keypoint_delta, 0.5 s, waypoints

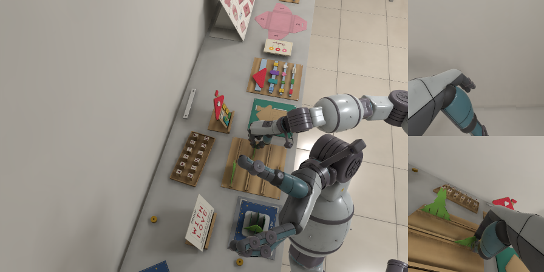R 196 1269 793, -11 99 -2, -90 -9 44, 0, tips 21 48 152, 25 64 155, 9 54 84. L 61 578 242, -92 -39 -6, 7 -30 95, 119, tips 21 14 152, 30 -130 154, 6 -130 154. Base. Camera 1314, -1 83 55, 100 2 0

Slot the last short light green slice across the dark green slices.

R499486499500499499500499499t501513496i502488495m500501495 Lt500500500i500500500m500500500 B500500500
